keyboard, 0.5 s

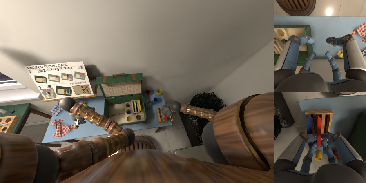R 294 938 335, -1 98 18, -75 -13 65, 14, tips 0 -16 179, 17 0 179, 0 17 179, -17 0 179. L -420 785 233, 0 100 0, -61 0 -79, 65, tips 0 42 179, 42 0 179, 0 -42 179, -42 0 179. Base. Camera 1083, 0 84 54, 100 0 0

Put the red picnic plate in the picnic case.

R> x5 thumb 0 0 -1 index -2 0 -1 middle 0 -2 -1 ring 5 0 -1
